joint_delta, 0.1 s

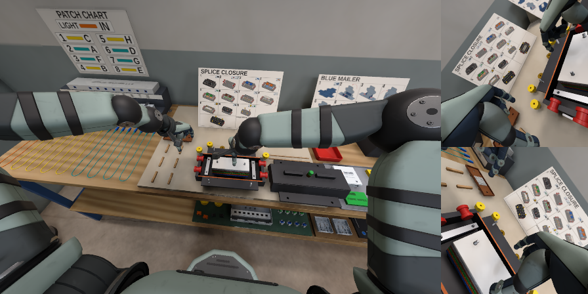R joints 127 10 63 109 58 9 -2, 494 -2 121, 0 -1 -100, 98 19 0, 47, tips 13 -2 104, 13 80 105, 6 36 62, -8 34 55. L joints 146 40 37 117 36 -2 -39, 510 184 159, 1 0 -100, -93 37 -1, 47, tips 13 1 105, 13 -79 105, 5 -37 62, -8 -34 55. Torso joints 672. Base. Head 6 49. Camera 132 10 582, 65 7 -75, 10 -99 0

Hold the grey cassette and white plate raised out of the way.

R502447524496583486642500t500500500i500500500m500500500r500500500 L556503488562588546661499t500499500i500500500m500500500r500500500 B500500500
